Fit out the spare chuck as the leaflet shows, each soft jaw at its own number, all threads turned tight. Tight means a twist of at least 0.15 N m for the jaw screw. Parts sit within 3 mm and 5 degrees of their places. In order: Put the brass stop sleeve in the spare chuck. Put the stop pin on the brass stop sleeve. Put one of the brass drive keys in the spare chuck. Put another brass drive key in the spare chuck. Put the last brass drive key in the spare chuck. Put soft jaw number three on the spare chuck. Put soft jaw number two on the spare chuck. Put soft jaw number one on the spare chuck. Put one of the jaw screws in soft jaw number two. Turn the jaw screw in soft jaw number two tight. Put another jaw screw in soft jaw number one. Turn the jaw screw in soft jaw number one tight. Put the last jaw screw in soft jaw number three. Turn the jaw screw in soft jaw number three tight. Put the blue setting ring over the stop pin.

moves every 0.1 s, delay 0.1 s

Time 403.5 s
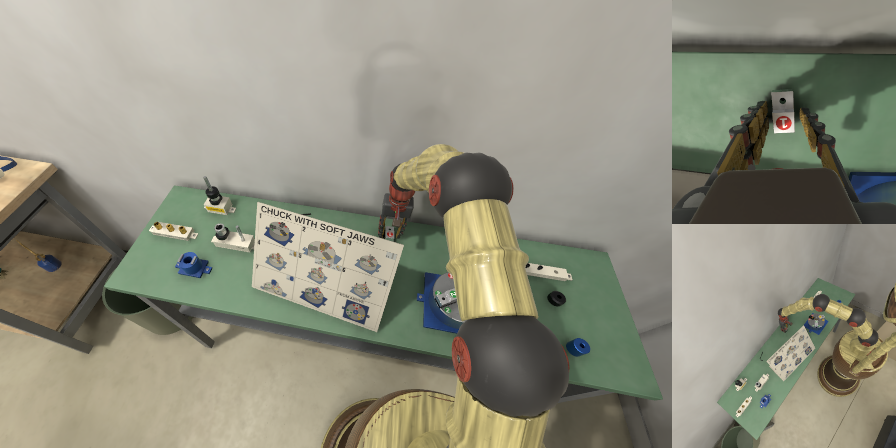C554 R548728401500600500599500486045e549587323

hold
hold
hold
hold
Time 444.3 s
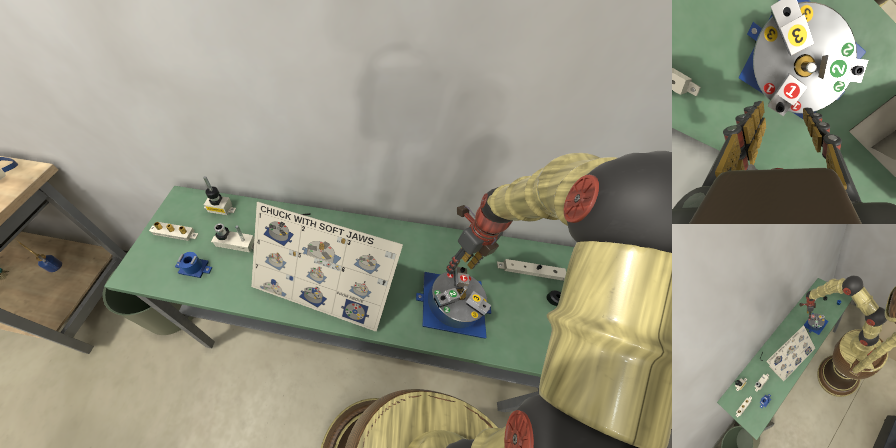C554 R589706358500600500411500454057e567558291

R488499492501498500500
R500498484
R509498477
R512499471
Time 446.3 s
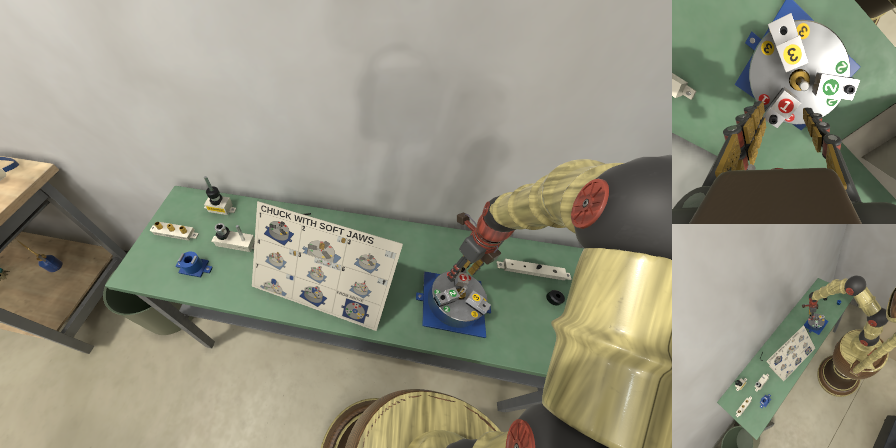C554 R589706357500600500412500452057e567558291

R488498499
R501497482
R510497475
R512498470
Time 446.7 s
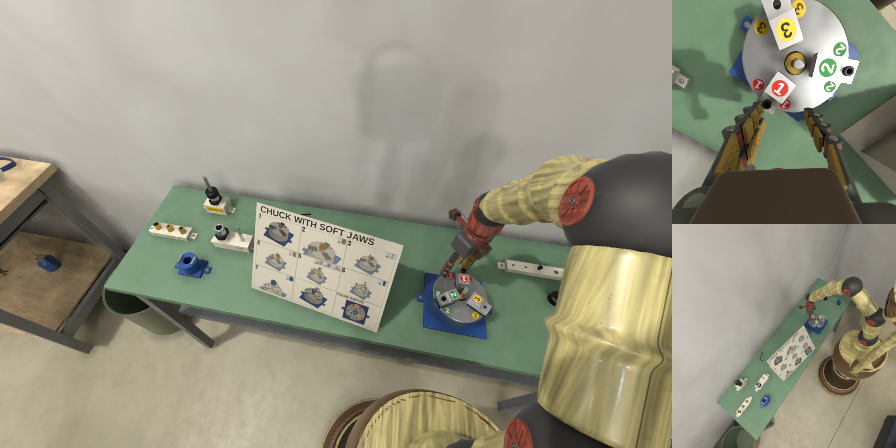C554 R588707353500600501412500452058e567557287

R512498474
R512497485
R507497501
R494498525
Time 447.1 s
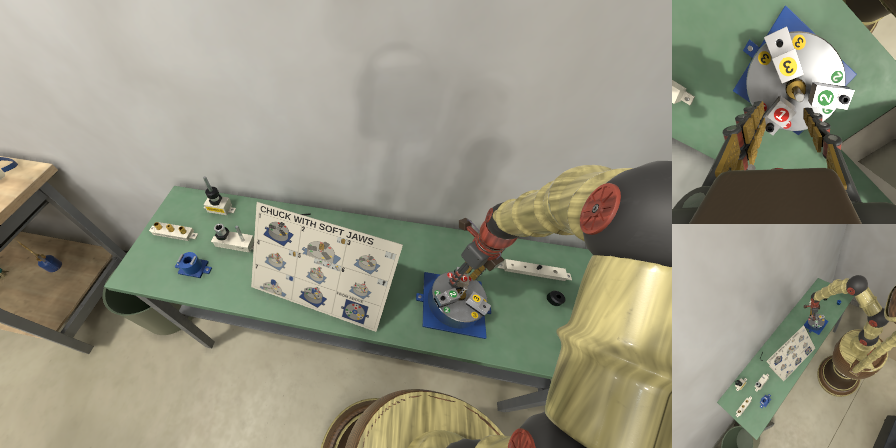C554 R592706349500600501412500452057e568556286

R483499534
R481500520
R488499499
R501497482
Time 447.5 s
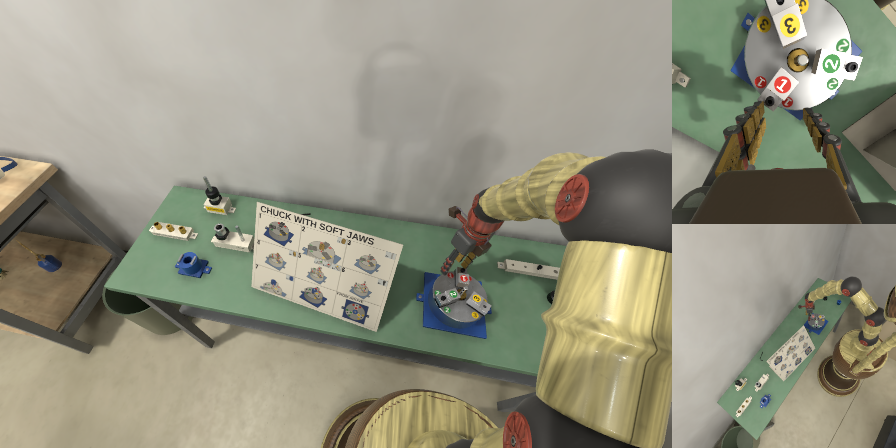C554 R587707356500600500412500452058e566558289

R510497475
R512499470
R511499475
R511500486
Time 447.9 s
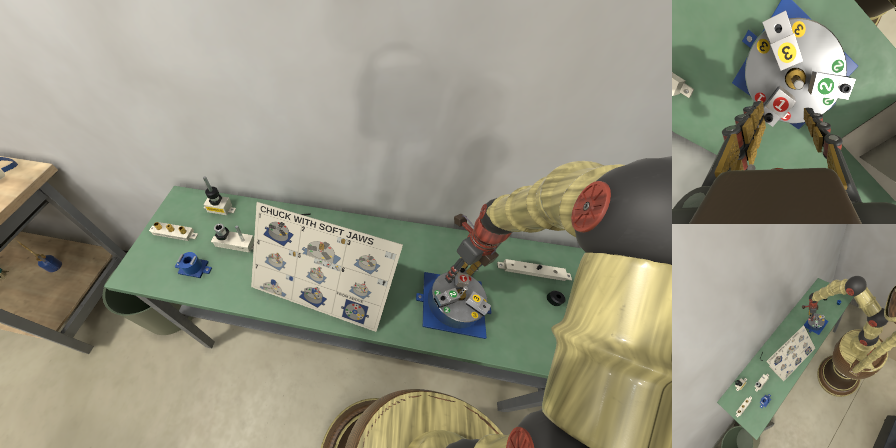C554 R590706349500600501412501452058e567555285

R506501503
R494500525
R483498533
R481499519
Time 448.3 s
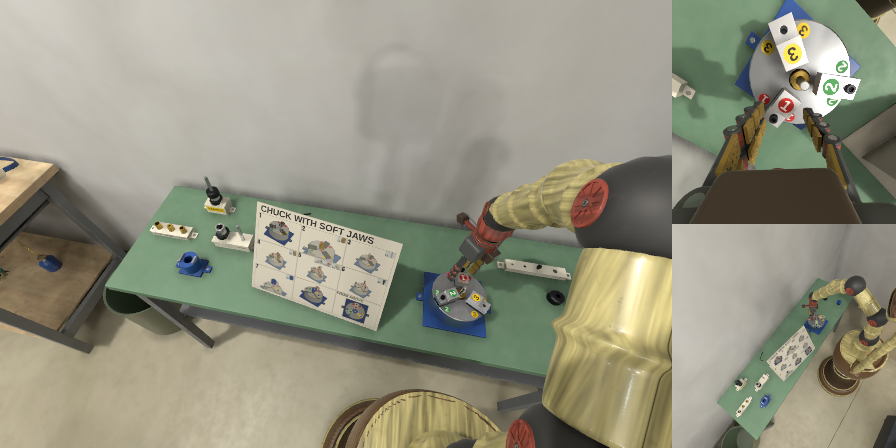C554 R589707357500600500412500452057e567558291

R488498498
R501497483
R510498475
R512499470
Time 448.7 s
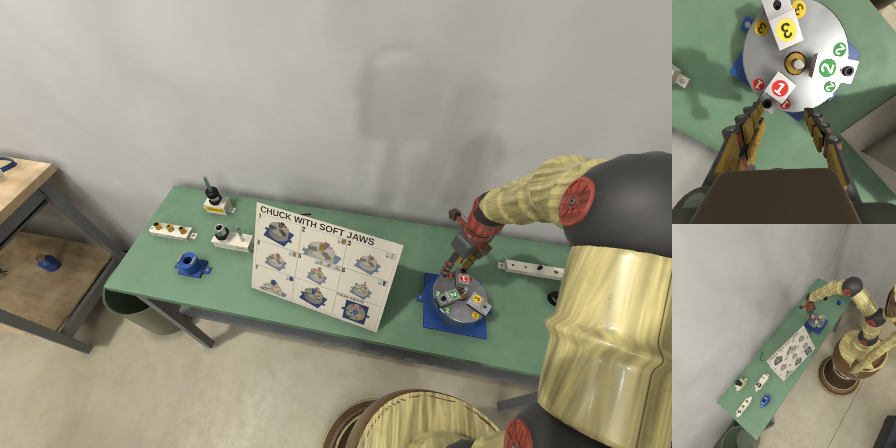C554 R588706353500600501412501452058e567557287

R511499475
R511499486
R506500503
R494499524
